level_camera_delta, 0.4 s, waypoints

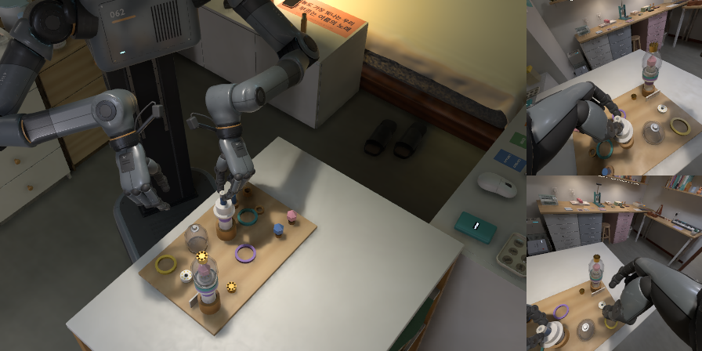R -233 1017 817, 42 91 4, -4 7 -100, 21, tips 17 21 124, 26 72 125, 6 44 75, -13 40 67. L -106 1104 900, -34 92 -19, -68 -10 73, 0, tips 17 -35 123, 25 -59 124, 6 -45 63, -14 -42 56. Camera 1279, -1 76 65, 100 1 0

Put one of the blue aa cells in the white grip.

R500500500500500500500t500500500i500500500m500500500r500500500 L500510500t504488496i499512496m500500500r500500500
